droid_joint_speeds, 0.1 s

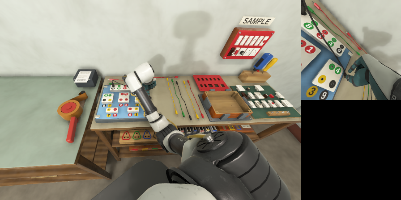R joints 27 13 105 -13 -109 25, 476 -367 59, -23 -6 -97, 77 -62 -14, 0, tips 15 37 124, 16 59 125, 6 44 74, -10 40 66, -22 39 59. Torso joints 284. Base. Head -38 46. Camera 95 -53 578, 48 -42 -77, -61 -79 5

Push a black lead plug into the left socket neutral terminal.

[0.00, 0.00, 0.00, 0.00, 0.00, 0.00, 1.00, 0.000, 0.013, 0.002, 0.000, -0.011, 0.002, 0.000, 0.000, 0.000, 0.000, 0.000, 0.000, 0.000, 0.000, 0.000, 0.000, 0.000, 0.000, 0.00, 0.00, 0.00]
